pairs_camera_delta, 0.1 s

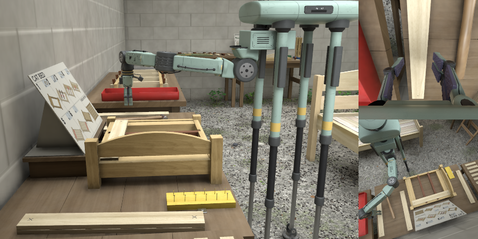R -282 -102 1928, 1 96 26, 8 26 -96, 68. Base. Camera 489, -1 -96 -26

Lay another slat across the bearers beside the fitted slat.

position x=-6 y=+25 z=+6 | base forward=+0 left=+0 turn_left=+0.0
